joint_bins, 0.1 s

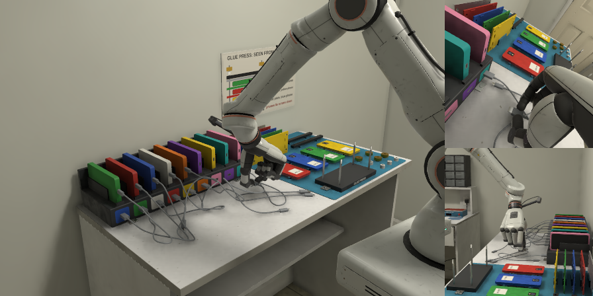R joints -15 33 105 -64 59 118, 648 30 26, 14 7 -99, 16 -99 -4, 1, tips 25 51 154, 26 83 156, 9 64 89, -15 61 79, -31 59 72. Torso joints 518. Base. Camera -288 748 572, 79 -51 -34, -55 -84 -2

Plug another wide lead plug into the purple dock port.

128 128 128 128 128 128 0 128 128 128 128 128 128 128 128 128 128 128 128 128 128 128 128 128 128 128
